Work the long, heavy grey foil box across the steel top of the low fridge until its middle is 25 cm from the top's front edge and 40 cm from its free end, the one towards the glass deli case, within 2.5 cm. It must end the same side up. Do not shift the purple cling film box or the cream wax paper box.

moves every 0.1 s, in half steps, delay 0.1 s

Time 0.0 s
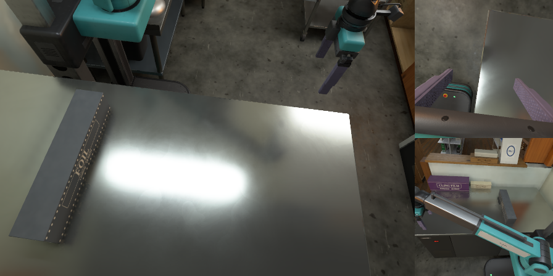C563 R588647379500600500486500401128e567583392

hold
R490500497500502500500
R475502493500506500500
R448506485499512498500
R419510476499520496500
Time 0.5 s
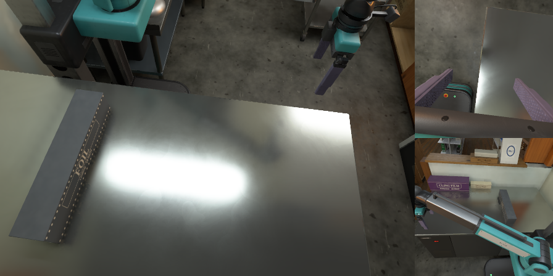C563 R582648378500600500482500402128e561584391

R400512470499524496500
R395512469500524497500
R395512469499524498500
R395512469499526498500
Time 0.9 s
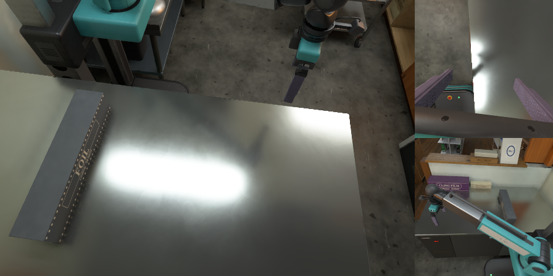C563 R560651371504600499465500406128e539587387

R395510469499526498500
R396510468499524498500
R396512468497524500500
R395512469497526500500
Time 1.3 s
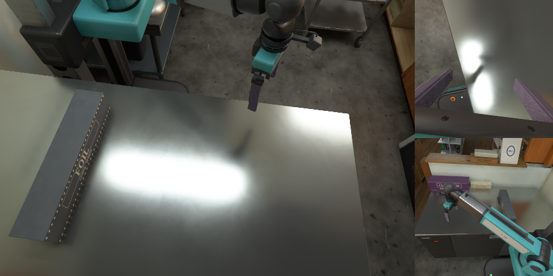C563 R538653364505600497448500415128e517590383

R395512469499526498500
R395510469499524498500
R396510468497524500500
R396512468497524500500
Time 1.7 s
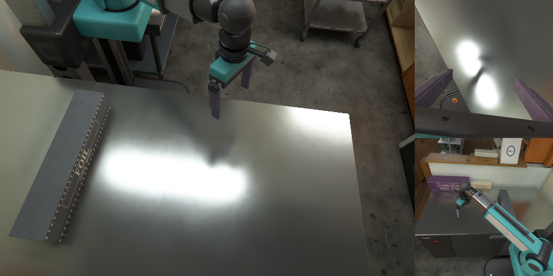C563 R515656357506600495433501426128e496592380

R395512469498526501500
R395512469498526501500
R396512468498524501500
R397512465498524501500
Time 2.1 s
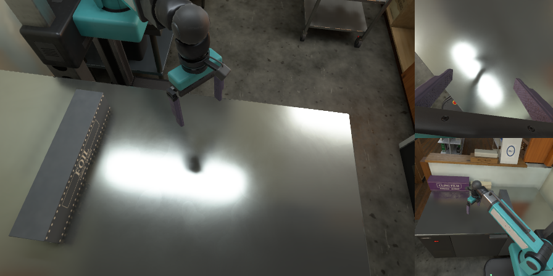C563 R493658351506600493420500440128e477595377

R396512461497524500500
R398512457497526500500
R398512459498526501500
R396512463498524501500
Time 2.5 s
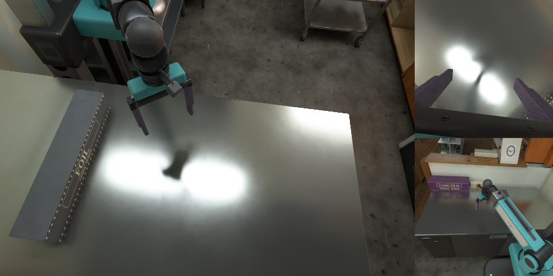C563 R470661342505599491410501456128e459597371

R394512467498524501500
R392510471498526501500
R391510474498526501500
R390512480498524501500
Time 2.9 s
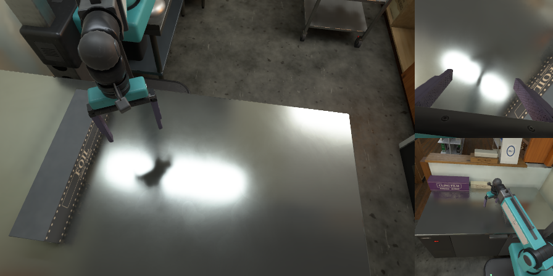C563 R447663335504599489404501474128e440599367

R391512481498524501500
R393512477500526503500
R394512472500526503500
R395512469498524501500
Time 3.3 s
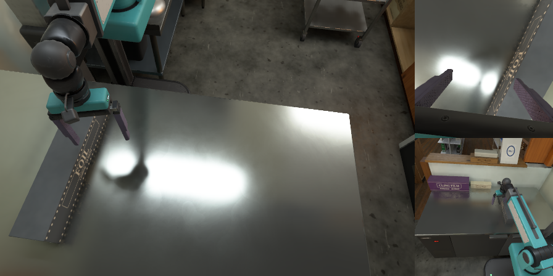C563 R424666330501599488400500492128e422602363

R395510469498524501500
R395510469501526502500
R413510473501522502500
R441508483498514501500
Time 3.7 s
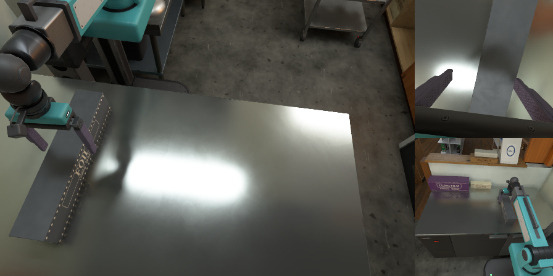C563 R402668324500599489400501510128e406603356

R470502492498506501500
hold
hold
hold
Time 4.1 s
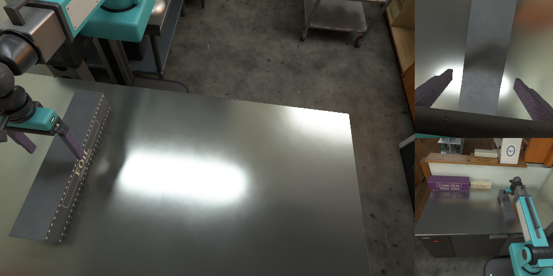C563 R398669323499599488401501513128e403604355

hold
hold
R500512500
R501526502
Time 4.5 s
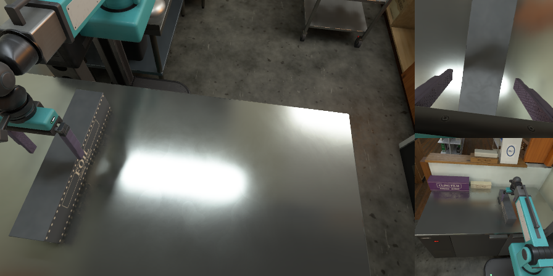C563 R398670323499599488401500513128e403604355

R501540502500502500500
R502550499
R500556500
R500556500500500500460
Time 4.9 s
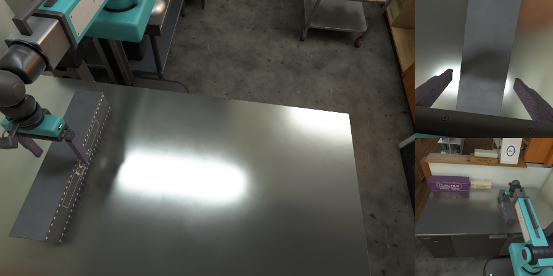C563 R398680323499599488401500513128e403613356

R500544500500500500460
R500532500500500500460
R500516500500500500460
hold
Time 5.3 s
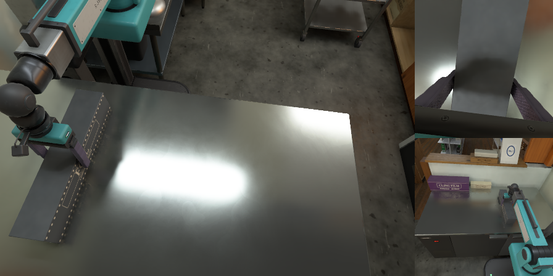C563 R399687323499599488401501513090e403619356

R498500501
hold
R498500501500500500495
hold
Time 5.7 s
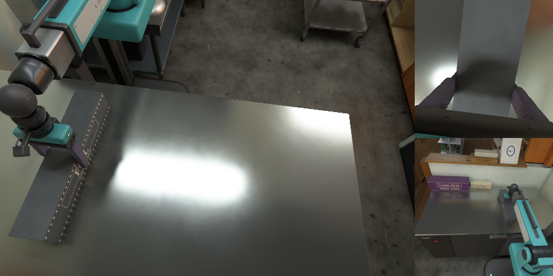C563 R399687323499599488401500513089e403619356

hold
R510500500
R523500501
R550500501
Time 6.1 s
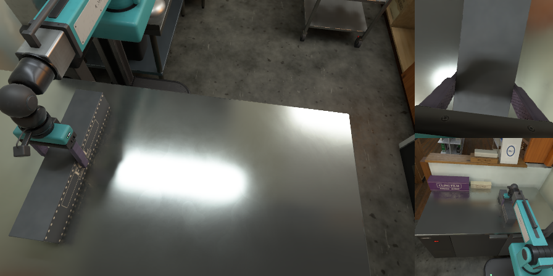C563 R400687323498599488401500514089e405619356

R576500503
R596500504500500500507
R606500504500498500506
R608498504
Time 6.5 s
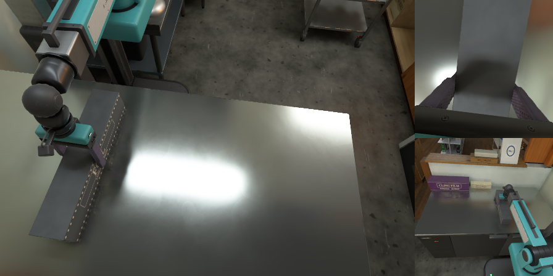C563 R417688323497599488401499514089e419619357

R610498503500498497500
R607498503
R606498504
R608498504
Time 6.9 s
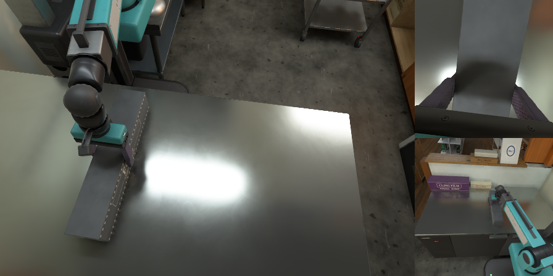C563 R438688324498599488401500514089e436620357

R608496504
R608496504
R604496502
R606496504
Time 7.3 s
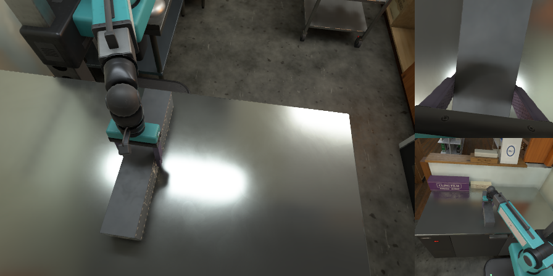C563 R460688325498599488401500514089e455620358

R606496504
R606496504
R603496503
R606496504
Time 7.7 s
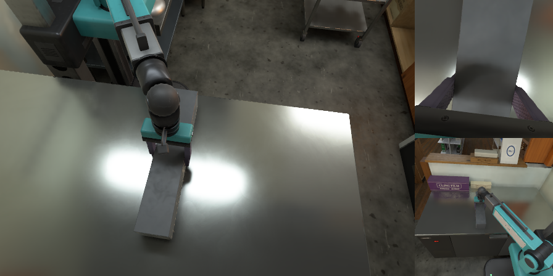C563 R482689326498599488401500514089e473620357

R604496505
R603496503
R603496503
R603496503
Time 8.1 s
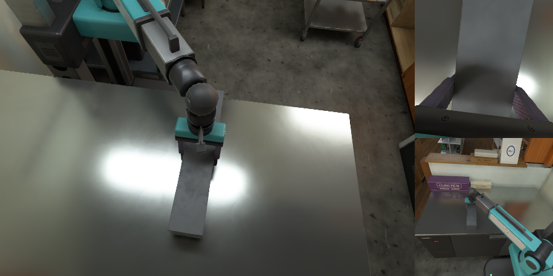C563 R503689327498599488401500514089e492621356

R600494503
R593494503
R578494503
R556494502
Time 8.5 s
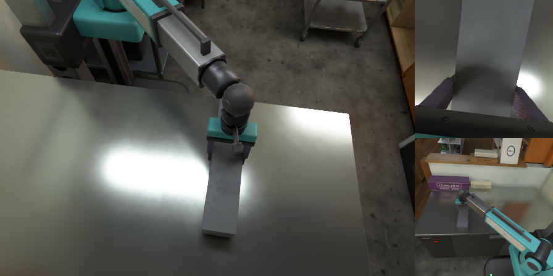C563 R523689327498599488401500514089e509621356

R533494501
R516494501
hold
hold
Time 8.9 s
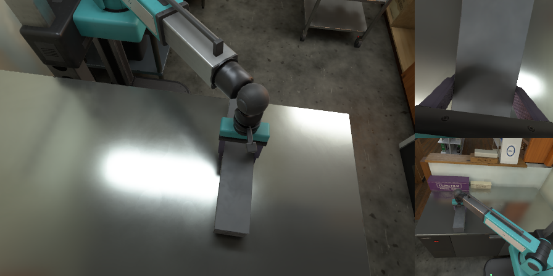C563 R527689327498599488401500514089e513621356

hold
R500494500500500500539
hold
hold
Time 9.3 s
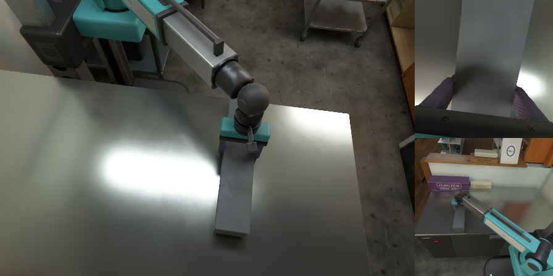C563 R528689327498599488401500514089e513621356

hold
hold
hold
hold
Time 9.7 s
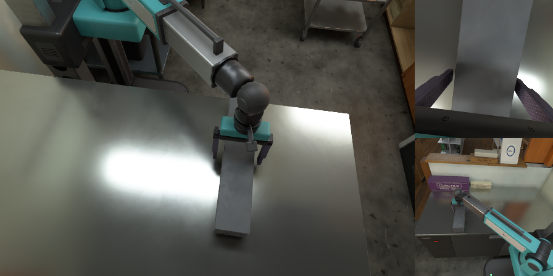C563 R528689327498599488401500514128e513620356

hold
R498492501
R500476500
R500448500
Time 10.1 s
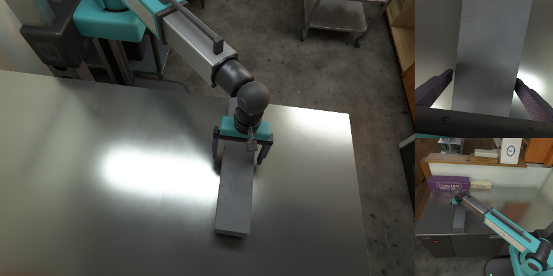C563 R527686327498599488401500514128e513618356

R500416500
R500396500
R500388500
R500406500
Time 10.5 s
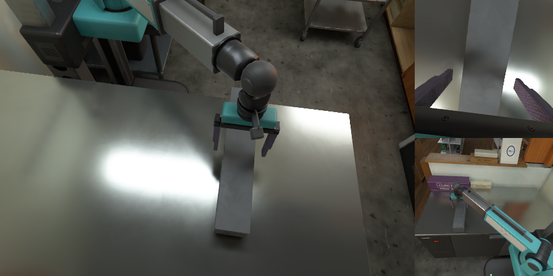C563 R527666328498599488401500513128e514600356

R500436500
R500466500
hold
hold
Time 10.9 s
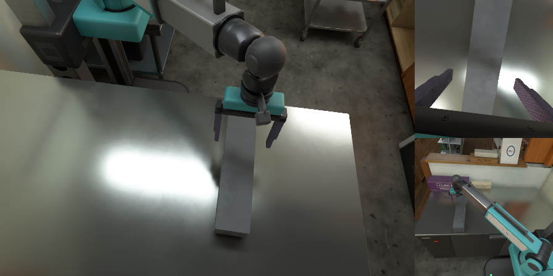C563 R527657328498599488401500514128e514592355

hold
R502500499
hold
hold
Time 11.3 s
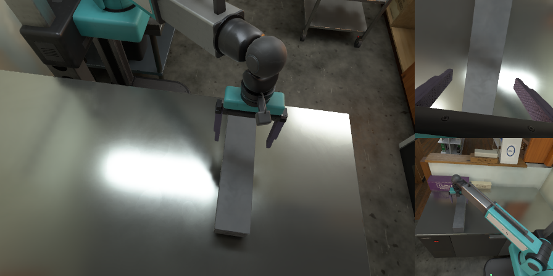C563 R527657327498599488401500514128e514592355

R502500499
hold
hold
hold
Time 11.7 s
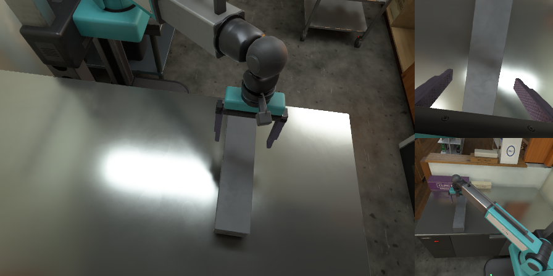C563 R528657327498599488401500514128e514593355

hold
hold
hold
hold
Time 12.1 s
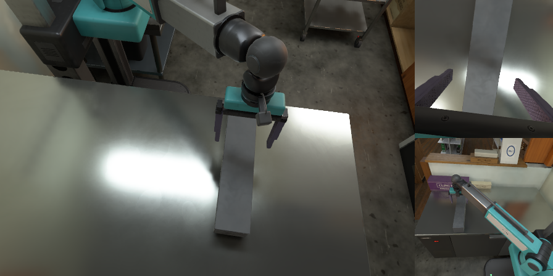C563 R528657327498599488401500514128e514593355

hold
hold
hold
hold
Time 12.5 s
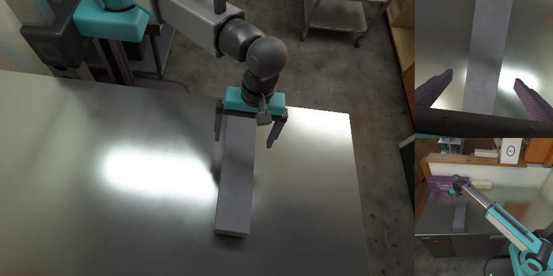C563 R528657327498599488401500514128e514593355

hold
hold
hold
hold
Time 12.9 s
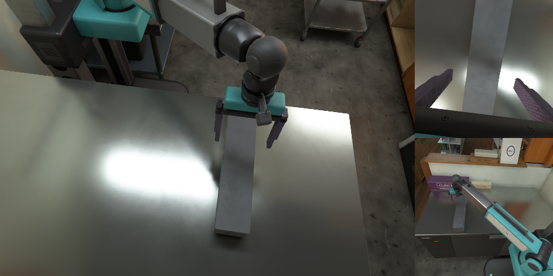C563 R528657327498599488401500514128e514593355

done
